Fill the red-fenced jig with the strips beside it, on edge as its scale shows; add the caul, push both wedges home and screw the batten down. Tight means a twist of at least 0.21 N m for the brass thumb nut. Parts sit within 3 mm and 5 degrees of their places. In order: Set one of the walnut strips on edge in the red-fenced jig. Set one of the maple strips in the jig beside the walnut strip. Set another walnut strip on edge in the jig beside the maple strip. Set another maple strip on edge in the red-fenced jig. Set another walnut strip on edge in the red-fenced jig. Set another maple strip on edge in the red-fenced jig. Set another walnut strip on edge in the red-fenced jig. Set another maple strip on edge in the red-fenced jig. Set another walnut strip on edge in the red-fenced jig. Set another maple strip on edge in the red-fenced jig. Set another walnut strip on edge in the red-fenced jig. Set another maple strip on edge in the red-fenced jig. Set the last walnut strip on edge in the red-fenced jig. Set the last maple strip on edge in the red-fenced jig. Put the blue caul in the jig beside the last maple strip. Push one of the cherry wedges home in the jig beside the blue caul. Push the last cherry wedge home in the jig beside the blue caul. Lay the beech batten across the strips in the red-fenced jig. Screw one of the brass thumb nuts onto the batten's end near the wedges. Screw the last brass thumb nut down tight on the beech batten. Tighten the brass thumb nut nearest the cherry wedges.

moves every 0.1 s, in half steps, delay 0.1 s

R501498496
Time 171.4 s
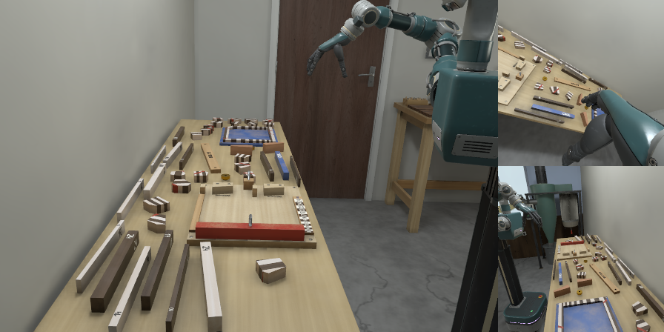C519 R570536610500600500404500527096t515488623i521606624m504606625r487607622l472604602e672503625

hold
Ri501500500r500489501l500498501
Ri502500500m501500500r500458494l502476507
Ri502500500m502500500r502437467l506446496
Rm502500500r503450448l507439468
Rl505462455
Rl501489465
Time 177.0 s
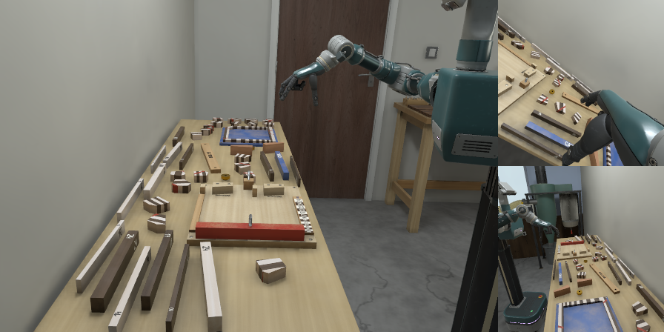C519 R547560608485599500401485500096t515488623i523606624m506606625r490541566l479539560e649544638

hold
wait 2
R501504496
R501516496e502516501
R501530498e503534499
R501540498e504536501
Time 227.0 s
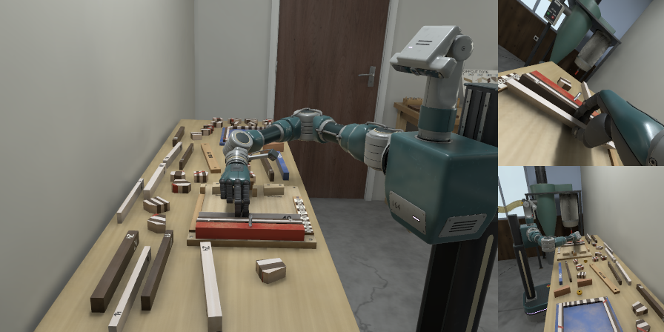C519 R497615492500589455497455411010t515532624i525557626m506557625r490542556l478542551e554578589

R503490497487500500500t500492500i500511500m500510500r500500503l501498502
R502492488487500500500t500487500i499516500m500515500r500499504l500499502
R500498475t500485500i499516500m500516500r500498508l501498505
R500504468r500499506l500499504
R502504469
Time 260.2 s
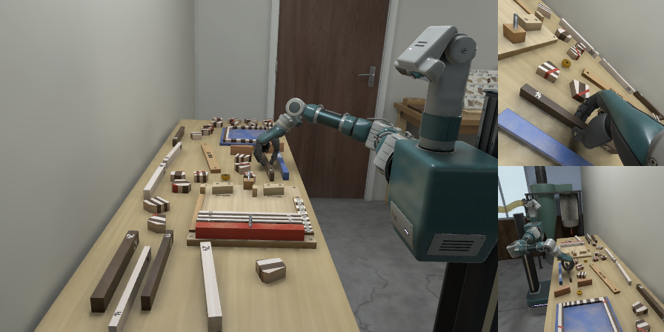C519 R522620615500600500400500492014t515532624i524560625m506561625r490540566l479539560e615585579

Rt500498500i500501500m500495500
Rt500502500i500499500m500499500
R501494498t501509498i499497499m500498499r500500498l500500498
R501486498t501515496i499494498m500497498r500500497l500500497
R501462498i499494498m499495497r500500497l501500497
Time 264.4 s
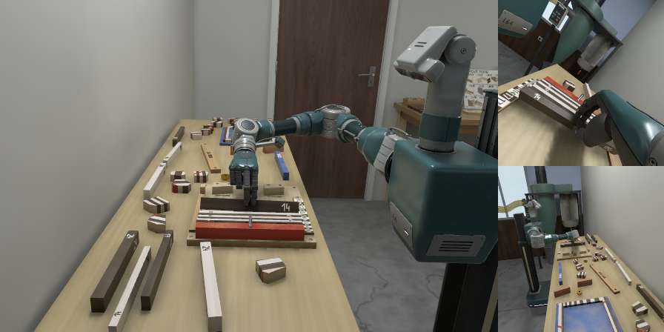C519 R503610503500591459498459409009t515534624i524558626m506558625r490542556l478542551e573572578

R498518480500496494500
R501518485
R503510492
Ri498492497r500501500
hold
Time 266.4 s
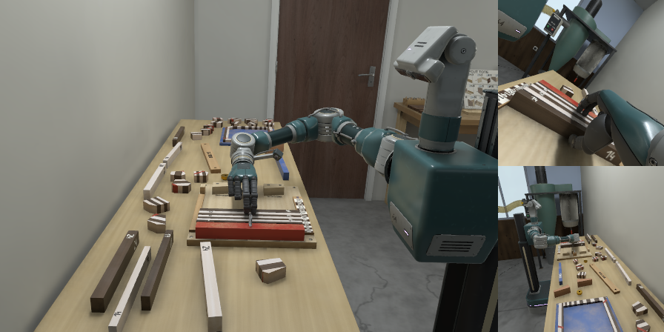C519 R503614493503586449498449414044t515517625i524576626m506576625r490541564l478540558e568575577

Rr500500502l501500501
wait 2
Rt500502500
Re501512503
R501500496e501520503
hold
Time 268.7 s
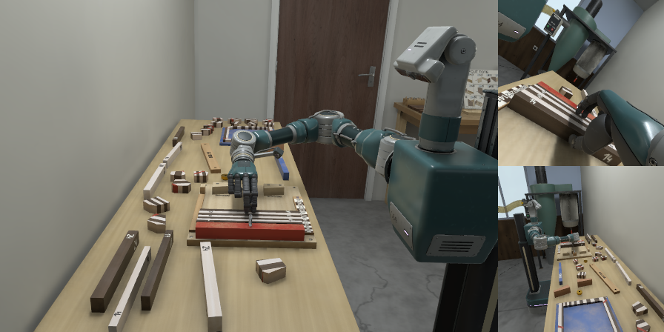C519 R503611493502587450498450413039t515517624i524571626m506572625r490541566l479539559e569577577

R480444466532518498500t500510499i499496499m500497499r500500498l500500499
R464448445532530498500t500504500i500499500m500498500r500499500l500500501
R450468428527542496500t500503501r500500501l500500501e448448472
R440488416516552497500t500501500r500500501e445442464
R437496411511554498500t500508499i500496499m500497499r500500498l500500498
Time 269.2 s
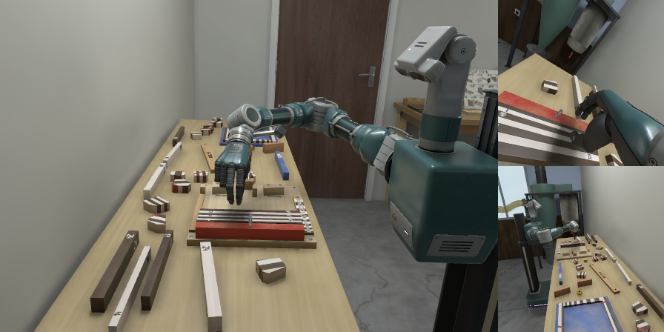C519 R493600481496597475473474407030t515523624i524568625m506568625r490540566l479539560e559566572

R435498410510554497500t500502500i500499500m500499500r500500499l501500500
R435500410510556497500i500501500m500501500r500500501
R435502410510556497500r500500501l500500501e435398393
R433500410510556495500
R431500411508556494500
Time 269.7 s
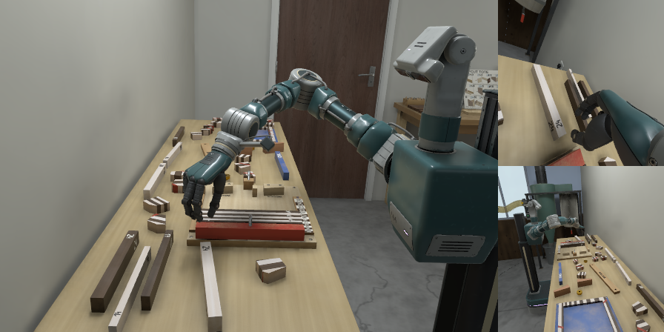C519 R475600458490599488430484430027t515526624i524568625m506568625r490540566l479539560e541543552

R431502411509556492500
R430502413507556492500
R431502411505556491500
R433506412505556491500e451526357
R439522418505552491500
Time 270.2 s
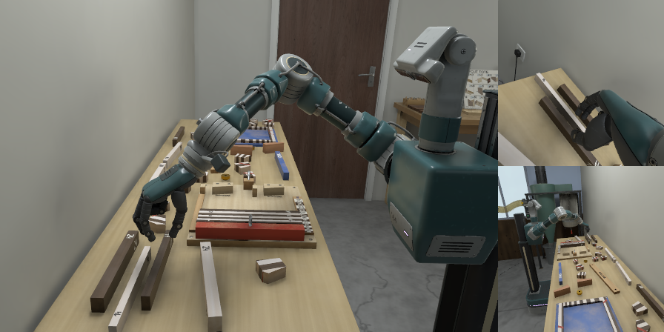C519 R455600434495600498404494474027t515526624i524568625m506568625r490540566l479539560e527532513

R448538430503544492500e463562378
R469548456501528496500e470564426
R489548483501512498500e477556475
R500532500e485538499
R501514503e490524503
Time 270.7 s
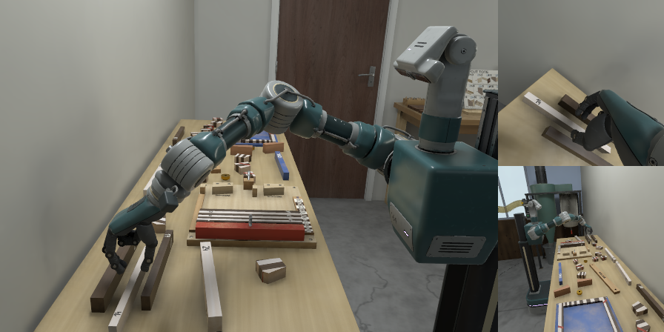C519 R446610422500600501400500500027t515526624i524568625m506568625r490540566l479539560e518548489

R502504501
hold
hold
R503500499500502500500
hold
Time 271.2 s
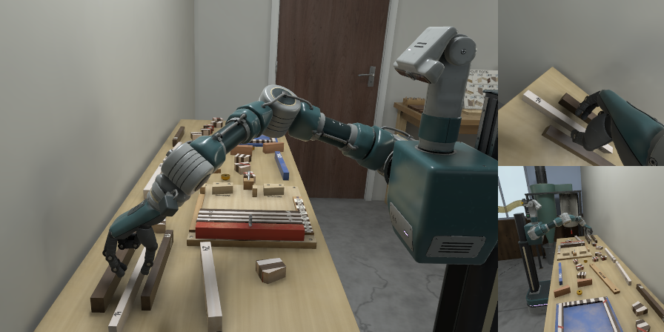C519 R446611422500600501400500501027t515526624i524568625m506568625r490540566l479539560e517549489

R503498499500500500500
R500500500t500503500i500498500m500498500
R499512504497500501500t500505500i500496500m500496500e491520508
R496526507497502501500t500505500i500496500m500496500e487534513
R498532506t500505500i500496500m500496500e489534509
R500528500t500504500i500496500m500496500e494522500
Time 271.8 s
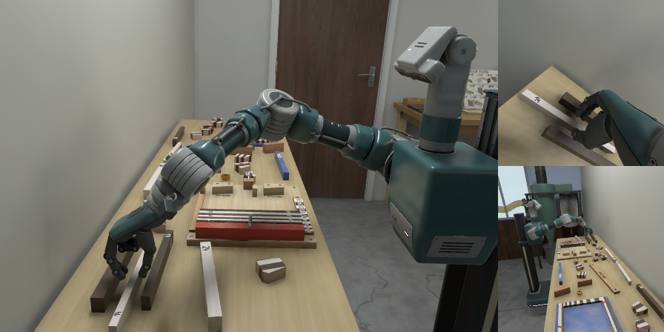C519 R445615423499600500400499502019t515530624i524564625m506565625r490540566l479539560e515554491

R503516499t500504500i500496500m500496500
R503506499t500504500i500495500m500496500
Rt499500500i500495500m500496500
Rt500501500i500499500m501500500
Rt501507498i499498499m500499499r500500499l500500499
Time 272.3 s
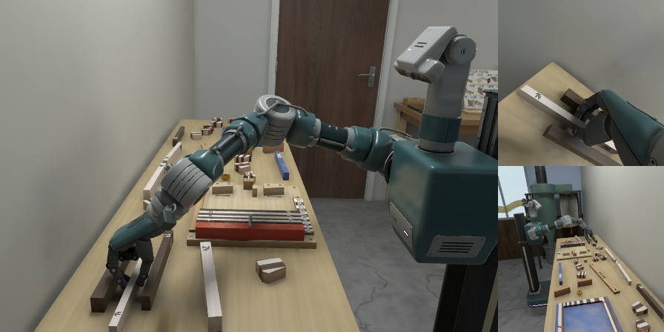C519 R445618423499600500400499502011t515532625i524559626m506559625r490540566l479539560e515555491

Rt501514496i499497498m500497498r500500497l501500497
R503494499t502516494i499494497m499494497
R503482499t501514495r500500497l501501497
R503458499i498492498m500493497r500500497l501500498
R503434503r500500497l500500498
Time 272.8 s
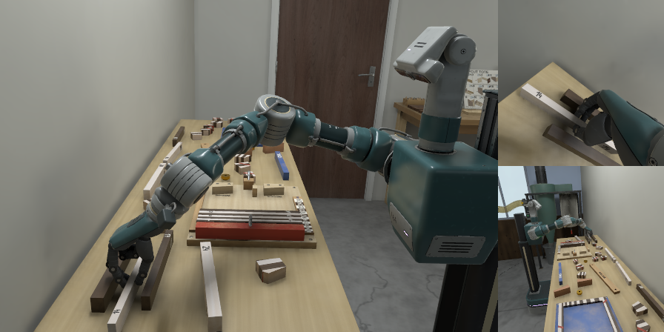C519 R445617423499600500400499502009t515536624i524560625m506560625r490540563l479540557e515554491

R512412515499492502500r500500497l500500498e513458525
R523406531499482504500e519450555
R546428564499466508500r500501497l500501498e526458610
R565462594497452514500e535478660
R575484608495444515500e549502679
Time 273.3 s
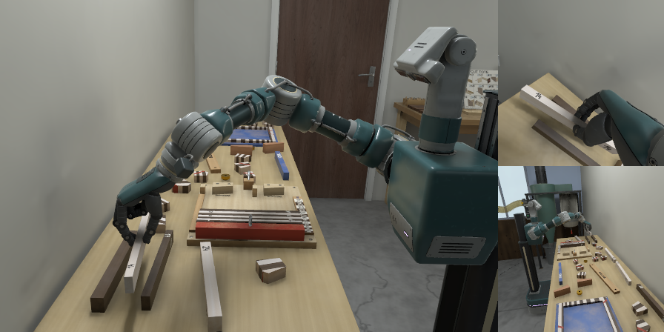C519 R452596433494600499402494483009t515535624i523559625m507560625r490540558l479540553e522542515

R579496609494440513500r500501499l500501498e563526676
R579500609494440513500e576546667
R579502609492442512500e588560652
R577502609490442511500r499501499
R574500605489442509500e597594613
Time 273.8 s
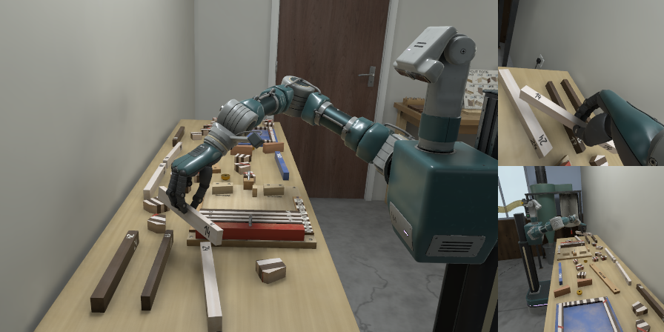C519 R470595460485598488423481440009t515535624i523559625m507560625r490541557l478541551e538550551

R570500604487444508500e594610591
R570504606487444506500
R571504609488442504500
R573502607486440504500
R568518599484444503500
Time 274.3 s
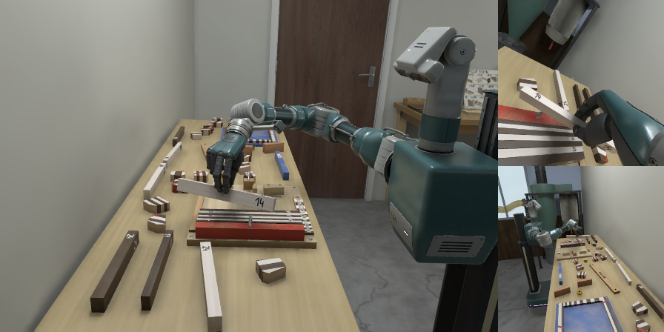C519 R490595489488595470465468412009t515535624i523559625m507560625r490542556l478542551e563573575

R558540585485452501500
R536554555490468499500
R518558523497484497500
R507542504
R503520499
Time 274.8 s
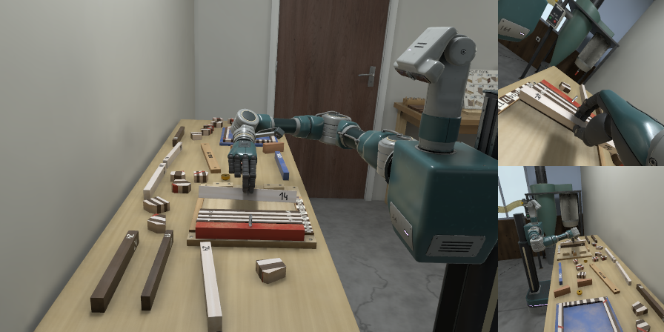C519 R502605507499591458498458409009t515535624i523559625m507560625r490542556l478542551e574579579

hold
hold
hold
R504516487501500498500e499494502
R508534477e498498499
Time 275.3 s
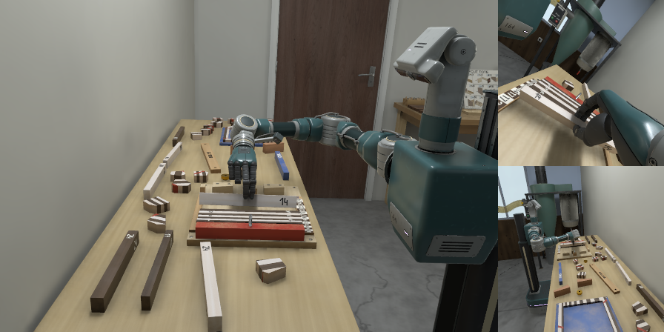C519 R502608507500591459498459409009t515535624i523559625m507560625r490542556l478542551e574580579

R507532479501500498500
R504522489
R502510494
R503502497
hold
hold
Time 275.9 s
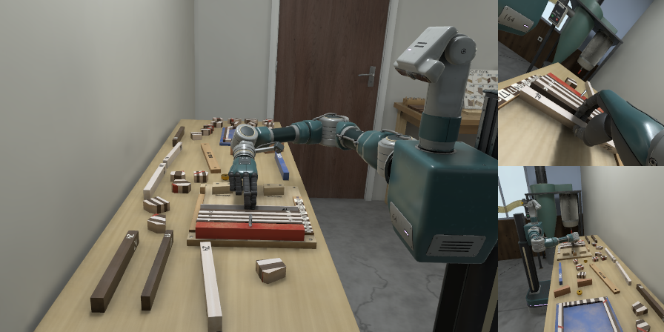C519 R503615504501591459497459409009t515535624i523559625m507560625r490542556l478542551e573580578

R503502499t501507498i500496499m499497499
Rt501500500i500499500m500499500
Rt500499500i500501500m500501500
R502500501t500498500i500502500m500502500
R501496503496500501500t500498500i500503500m500503500
R502492501489500501500t500498500i500503500m500503500
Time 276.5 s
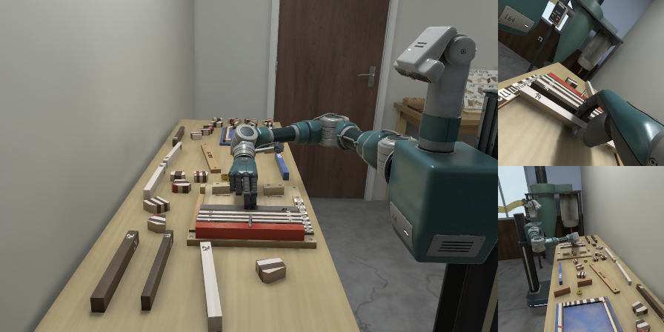C519 R503615504501591458498458409014t515533624i524562626m506562625r490542556l478542551e573580578

R502494494485500501500t500492500i500508500m500508500r500500503l500499503
R501498485487500502500t500487500i500513500m500513500r500499504
R500502475492500499500t500487500i500512500r501497504l501498506
R503504467r500499505
R501502471r500500504l500500503
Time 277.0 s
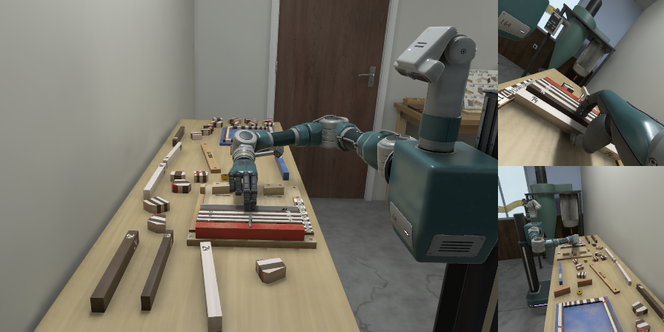C519 R503614500502586450498450414041t515519624i523575626m507575625r490540561l478540556e573581578

R501498477r500501503l500500502
R501498484r500500502l500500502
R502500488r500500502
R503500492
Rr500500501
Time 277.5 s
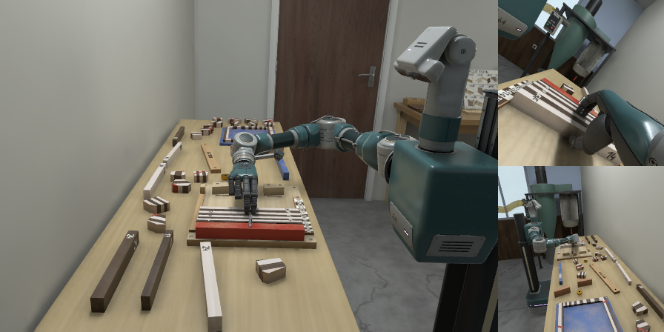C519 R503615496502586450498450414045t515516624i524577626m507576625r490540565l478539559e571582578

Rt501501500
hold
R503498499i500496499m500498500
R501490504499500502500i500494499m500495500
R501480509501500503500i500495500
R499464504513502500500t500501500i500501500m499500500
R497450490524506498500t500506500i500499500m500499500r500500499
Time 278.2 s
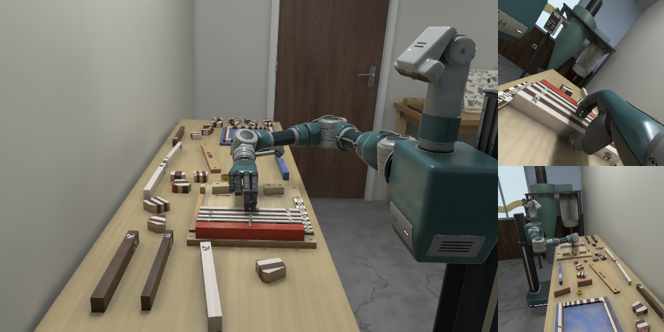C519 R503612497501587451498451413039t515517624i523571625m507572625r490540566l478539559e572581578

R484446471530516498500t500502500i500498500m500498500r500500501
R469448456532530498500t500505500r500500501
R456466443527542496500i500499500r500500501
R448486434516552497500t500510498i500497499m500496499r500500498l501500498e458468481
R445496431511556498500t500501500i501500500m500499500r500500499l501500500e453460476
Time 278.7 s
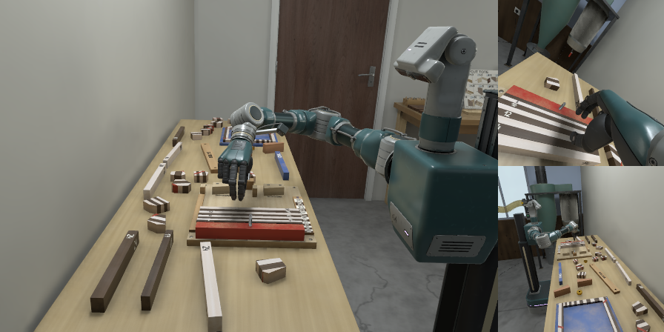C519 R495600488495597475473475407032t515523624i523570625m506570625r490540566l478539559e563575575

R445498431510554497500t500504500i500497500m500498500r500500499e442460466
R446500429510554495500t500497501i500501501m500502501r500500501
R444500428510556495500
R443500430508556494500
R443502430506556494500
